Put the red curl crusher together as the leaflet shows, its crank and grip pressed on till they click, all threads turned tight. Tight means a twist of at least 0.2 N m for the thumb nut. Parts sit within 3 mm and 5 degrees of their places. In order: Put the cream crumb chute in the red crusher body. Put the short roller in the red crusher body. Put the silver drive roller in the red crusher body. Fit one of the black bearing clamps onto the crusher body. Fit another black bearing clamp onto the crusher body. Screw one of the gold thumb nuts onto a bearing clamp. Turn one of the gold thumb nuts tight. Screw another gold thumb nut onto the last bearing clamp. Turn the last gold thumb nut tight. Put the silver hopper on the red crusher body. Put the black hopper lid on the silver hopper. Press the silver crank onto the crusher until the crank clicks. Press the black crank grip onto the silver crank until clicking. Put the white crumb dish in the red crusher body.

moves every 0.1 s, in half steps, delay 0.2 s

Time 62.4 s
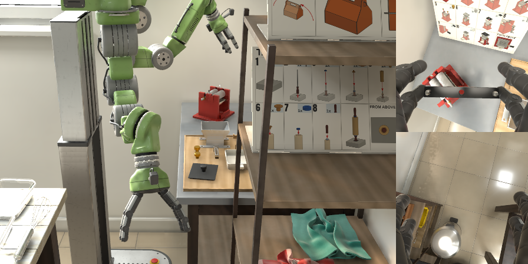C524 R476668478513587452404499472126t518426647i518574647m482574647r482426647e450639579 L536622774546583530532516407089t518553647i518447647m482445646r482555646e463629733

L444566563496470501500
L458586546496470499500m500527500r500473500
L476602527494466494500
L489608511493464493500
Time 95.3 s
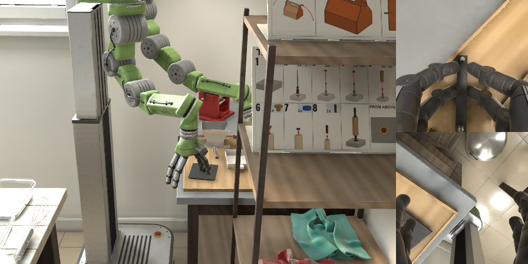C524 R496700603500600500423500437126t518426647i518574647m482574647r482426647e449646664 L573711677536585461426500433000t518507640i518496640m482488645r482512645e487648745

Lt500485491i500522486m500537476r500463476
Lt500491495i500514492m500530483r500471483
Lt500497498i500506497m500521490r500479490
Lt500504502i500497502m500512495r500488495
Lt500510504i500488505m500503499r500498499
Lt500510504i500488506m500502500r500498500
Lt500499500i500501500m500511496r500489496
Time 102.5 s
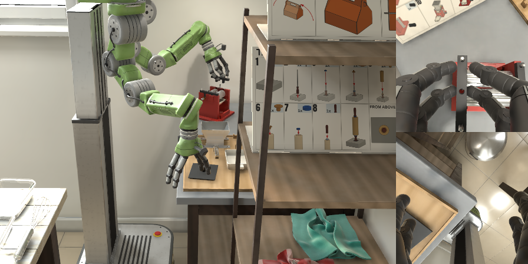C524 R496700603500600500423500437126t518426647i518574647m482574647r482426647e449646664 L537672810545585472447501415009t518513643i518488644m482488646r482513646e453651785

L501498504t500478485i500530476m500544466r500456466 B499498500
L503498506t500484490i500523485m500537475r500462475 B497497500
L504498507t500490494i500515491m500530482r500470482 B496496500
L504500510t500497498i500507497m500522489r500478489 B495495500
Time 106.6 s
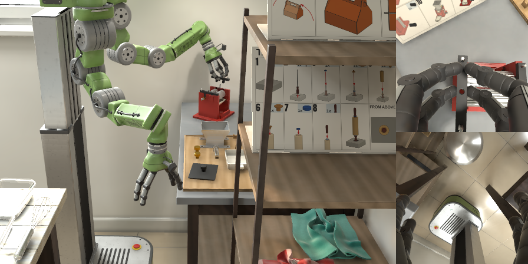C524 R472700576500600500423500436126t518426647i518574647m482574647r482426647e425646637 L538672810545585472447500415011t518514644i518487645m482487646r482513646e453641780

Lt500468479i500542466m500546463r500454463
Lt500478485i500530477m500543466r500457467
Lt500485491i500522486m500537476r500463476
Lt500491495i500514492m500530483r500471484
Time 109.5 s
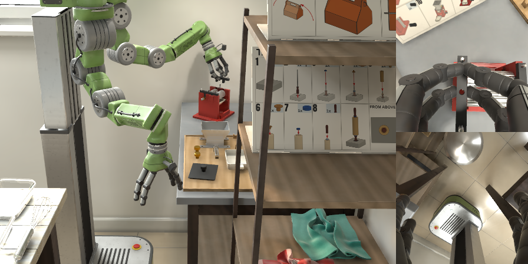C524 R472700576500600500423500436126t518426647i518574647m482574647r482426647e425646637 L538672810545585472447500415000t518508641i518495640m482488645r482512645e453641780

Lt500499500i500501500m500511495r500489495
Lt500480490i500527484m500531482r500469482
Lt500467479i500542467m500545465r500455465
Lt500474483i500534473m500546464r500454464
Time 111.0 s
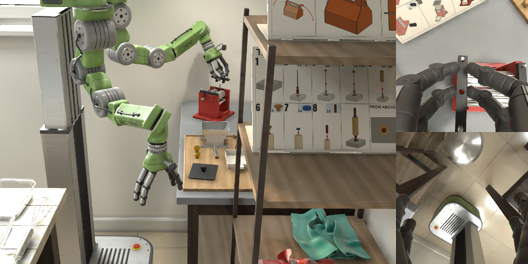C524 R472700576500600500423500436126t518426647i518574647m482574647r482426647e425646637 L538672810545585472447500415000t518506640i518496640m482488645r482512645e453641780

Lt500488493i500518489m500534479r500467480
Lt500494497i500510495m500526486r500475487
Lt500501500i500502500m500517492r500483493
Lt500507503i500493504m500508497r500493498
L499500499t500510505i500487506m500502500r500498500
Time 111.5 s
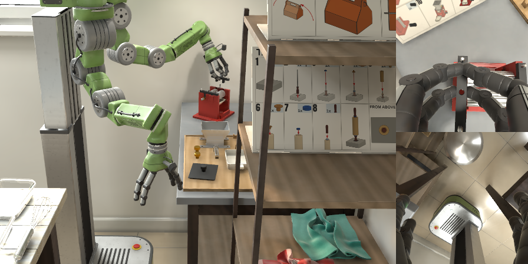C524 R472700576500600500423500436126t518426647i518574647m482574647r482426647e425646637 L538672810545585472447500415000t518507640i518496640m482488645r482512645e453641780

L497508497t500504502i500495503m500509497r500491497
L497520494499500499500t500485492i500520488m500529484r500471484
L497526494t500470481i500540469m500544467r500456467
L497524497t500472481i500536469m500546462r500454462
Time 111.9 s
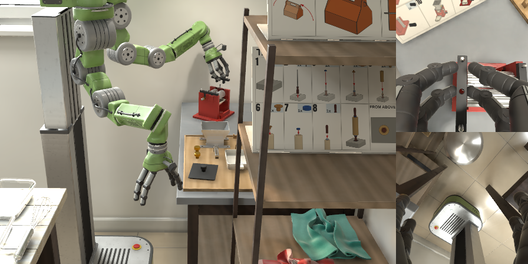C524 R472700576500600500423500436126t518426647i518574647m482574647r482426647e425646637 L538674810545585472447500415009t518514643i518488644m482487646r482513646e452642780

L497512497t500481488i500526480m500541470r500459470
Lt500487492i500519488m500534478r500466478
Lt500493496i500511494m500527486r500474486
Lt500500499i500502500m500518492r500482492
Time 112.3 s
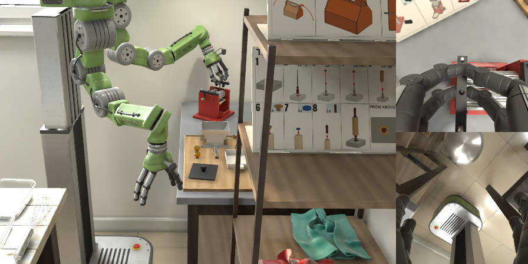C524 R472700576500600500423500436126t518426647i518574647m482574647r482426647e425646637 L538678809546584471447500415000t518506640i518497639m482488645r482511645e452643779

Lt500506503i500493504m500509497r500492497
Lt500510504i500487505m500502499r500499499
L499504499i500488505r500498499
L499512499504500499500t500492497i500511495m500520491r500480491
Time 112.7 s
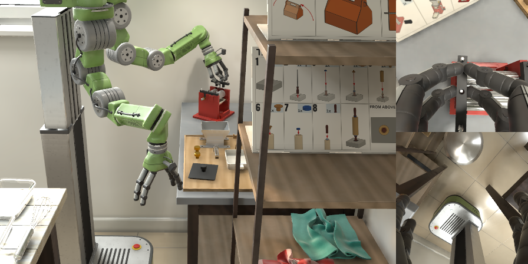C524 R472700576500600500423500436126t518426647i518574647m482574647r482426647e425646637 L538678809546584471447500415006t518512643i518490643m482487646r482513646e452643779

L499518499506500500500t500474486i500534478m500537476r500462476
L499520499506500500500t500468479i500542466m500546463r500453463
L499518499t500478485i500530476m500544466r500456466
L499518499t500484490i500523484m500538474r500462474
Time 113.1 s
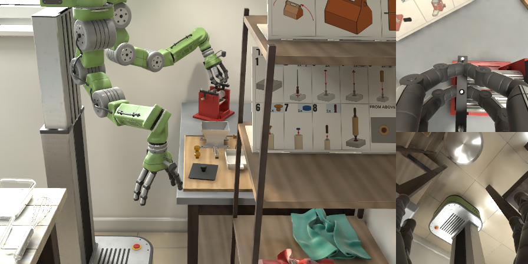C524 R472700576500600500423500436126t518426647i518574647m482574647r482426647e425646637 L538681809546585474447502415000t518506640i518496639m482489645r482512645e451645778

L499516499t500490494i500515491m500530482r500470482
Lt500497498i500507497m500522489r500478489
Lt500503501i500498501m500513494r500487494
Lt500510504i500488505m500504499r500497499
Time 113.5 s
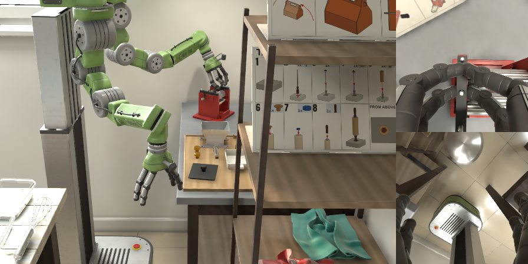C524 R472700576500600500423500436126t518426647i518574647m482574647r482426647e425646637 L538684809546585474447503415000t518507640i518496640m482488645r482512645e451646778

Lt500510504i500487506m500502500r500498500
Lt500500501i500500501m500511496r500489496
Li500505498m500510496r500490496
Lt500500501i500501500m500503498r500497498
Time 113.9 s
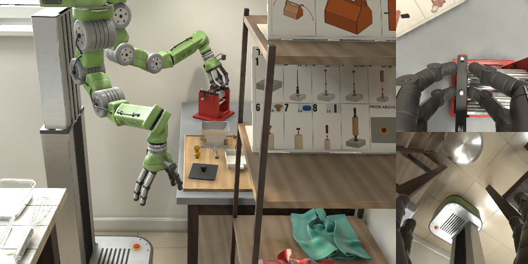C524 R472700576500600500423500436126t518426647i518574647m482574647r482426647e425646636 L538684809546585474447503415013t518515644i518486645m482487646r482513646e451646778

Lt500508502i500490503m500495500r500505500
Lt500510503i500487504m500493501r500507502
Li500491502m500493501r500507502
Lt500502501i500496501m500496501r500504501
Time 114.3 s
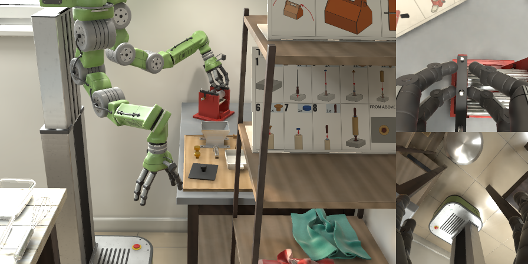C524 R472700576500600500423500436126t518426647i518574647m482574647r482426647e425646636 L538684809546585474447503415021t518519645i518482646m482484646r482516646e451646777

hold
L492486503i500501500
L480466509t500499500
L477452492506498500500t500506500i500494500m500494500r500507500
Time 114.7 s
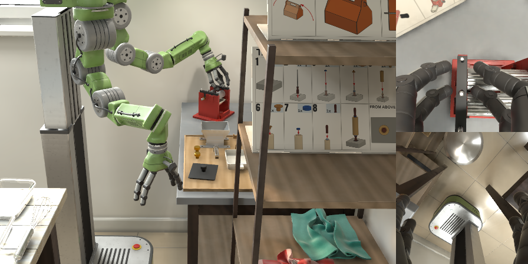C524 R472700576500600500423500436126t518426647i518574647m482574647r482426647e425646637 L538684809546585474447503415027t518521646i518478647m482480647r482520647e450646778

L487450456514492500500t500508500i500492500m500491500r500509500
L500460419518490498500
L513472395520488497500m500496500
L519484385518488495500
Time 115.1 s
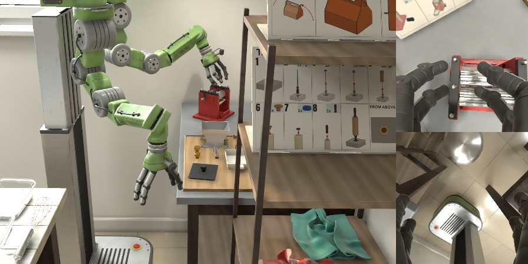C524 R472700576500600500423500436126t518426647i518574647m482574647r482426647e425646637 L535675802547586483451510414040t518528646i518472647m482472647r482528647e446647771

Re501498499 L522490382515490493500e478528440
L519496385510494493500
L517498388506496491500
L511500388503498491500
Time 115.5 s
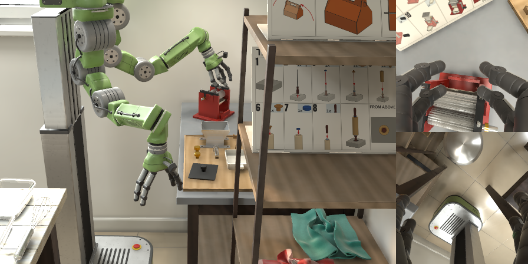C524 R472701576500600500423500436126t518426647i518574647m482574647r482426647e425645637 L539672778552585497458522412042t518529646i518471647m482471647r482529647e441652758

L507504387498500493500
L500506385496502493500
L493506387493504493500
L486510388490506496500
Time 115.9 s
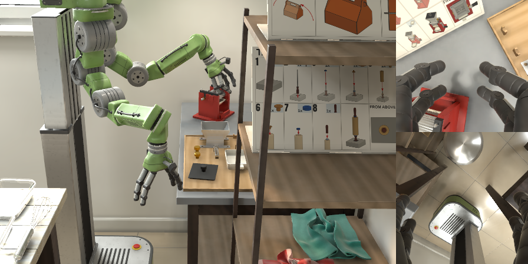C524 R472700576500600500423500436126t518426647i518574647m482574647r482426647e425645637 L541673755556583498460525412042t518529646i518471647m482471647r482529647e437654751

L481510390489506500500
L477512391487506504500
L473512393486508506500
L466516394487508510500
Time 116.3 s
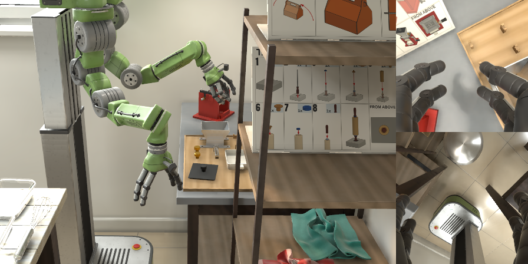C524 R472700576500600500423500436126t518426647i518574647m482574647r482426647e425645637 L538675732557582490457519412042t518529646i518471647m482471647r482529647e432655747

L459522399490506513500
L455530403492506514500
L452538406493506518500
L449546412496504521500
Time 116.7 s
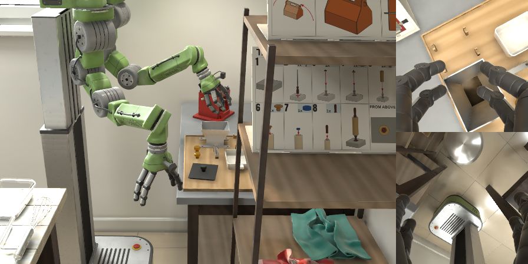C524 R472700576500600500423500436126t518426647i518574647m482574647r482426647e425645637 L530680710549585483452510413042t518529646i518471647m482471647r482529647e431654744

L448552416499504524500
L446556417503502528500
L446556420508502530500
L448554424510500530500
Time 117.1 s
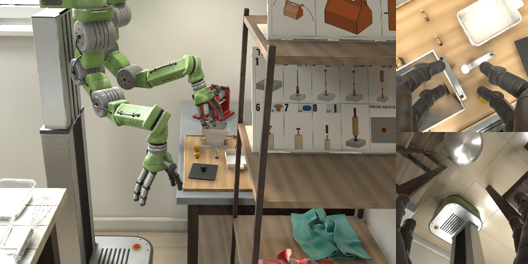C524 R472700576500600500423500436126t518426647i518574647m482574647r482426647e425645637 L519691692534592482450502414042t518529646i518471647m482471647r482529647e433653739

L451552430513500527500
L461540443512500522500
L470528459507500515500
L483514478504500510500
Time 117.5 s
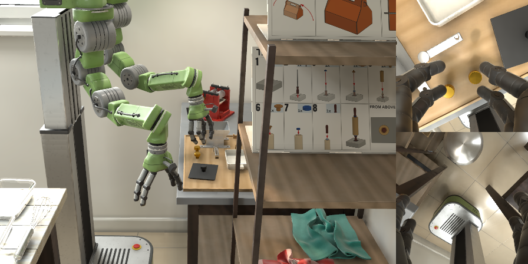C524 R472700575500600500423500436126t518426647i518574647m482574647r482426647e425645637 L509702677516598491450500413042t518529646i518471647m482471647r482529647e439650731

L490506493
hold
hold
hold
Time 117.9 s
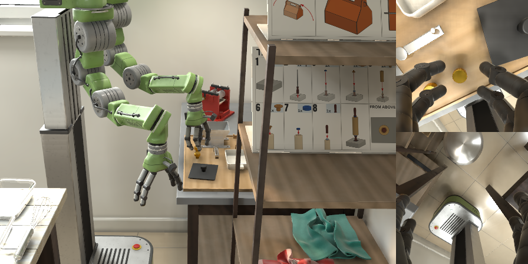C524 R472700576500600500423500436126t518426647i518574647m482574647r482426647e425645637 L506704674512599493450500413042t518529646i518471647m482471647r482529647e440649728

hold
L506524503
L511546503
L511552503
